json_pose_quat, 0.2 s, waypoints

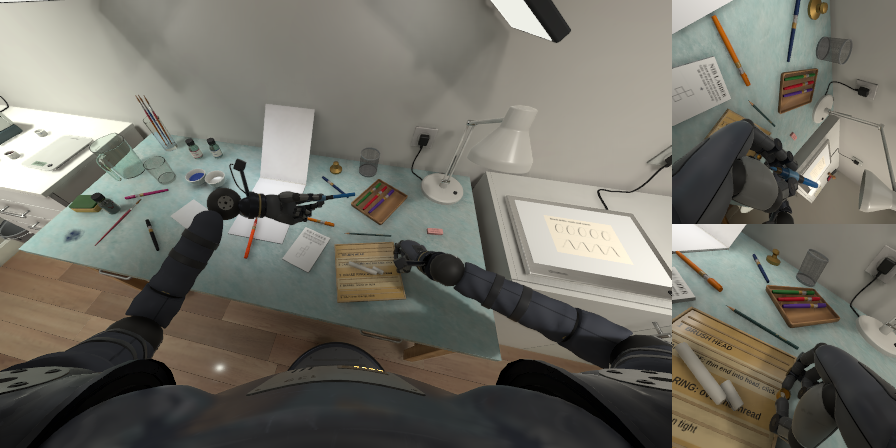R 432 -194 32, 0 23 -97, 100 1 0, 4, tips 18 33 106, 18 59 108, 6 45 63, -10 43 56, -22 41 51. L 510 47 252, 3 -98 18, -40 15 90, 5, tips 15 -33 124, 24 -53 126, 6 -54 125, -10 -40 61, -20 -36 57. Base. Head 0 55. Camera 122 0 700, 57 0 -82, 0 -100 0
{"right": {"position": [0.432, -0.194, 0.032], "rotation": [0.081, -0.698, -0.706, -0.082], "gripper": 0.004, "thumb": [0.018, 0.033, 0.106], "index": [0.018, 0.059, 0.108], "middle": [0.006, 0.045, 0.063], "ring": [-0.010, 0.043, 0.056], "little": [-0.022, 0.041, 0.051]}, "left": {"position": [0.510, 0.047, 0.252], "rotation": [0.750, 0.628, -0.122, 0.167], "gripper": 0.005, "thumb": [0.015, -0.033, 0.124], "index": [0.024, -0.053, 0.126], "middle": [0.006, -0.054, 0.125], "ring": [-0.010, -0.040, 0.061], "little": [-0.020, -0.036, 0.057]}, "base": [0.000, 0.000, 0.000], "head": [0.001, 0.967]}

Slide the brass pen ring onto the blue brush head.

{"right": {"position": [0.442, -0.182, 0.074], "rotation": [0.094, -0.628, -0.767, -0.087], "gripper": 0.000, "thumb": [0.018, 0.038, 0.104], "index": [0.019, 0.052, 0.105], "ring": [-0.010, 0.042, 0.056], "little": [-0.021, 0.041, 0.051]}, "left": {"rotation": [0.752, 0.634, -0.104, 0.143], "gripper": 0.000, "thumb": [0.016, -0.048, 0.119], "index": [0.022, -0.045, 0.122], "middle": [0.005, -0.046, 0.121], "little": [-0.019, -0.036, 0.057]}}
